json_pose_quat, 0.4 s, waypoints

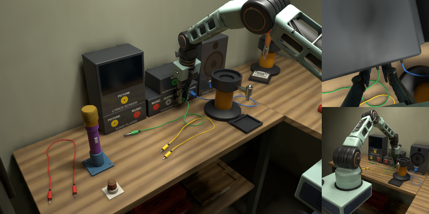R 701 22 55, 20 -9 -97, 0 -100 9, 26. Base. Camera -98 719 671, 68 -50 -53, -59 -81 -1
{"arm": {"position": [0.701, 0.022, 0.055], "rotation": [0.046, 0.994, 0.004, 0.103], "gripper": 0.026}, "base": [0.000, 0.000, 0.000]}

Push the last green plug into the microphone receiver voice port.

{"arm": {"position": [0.697, 0.023, 0.070], "gripper": 0.029}}
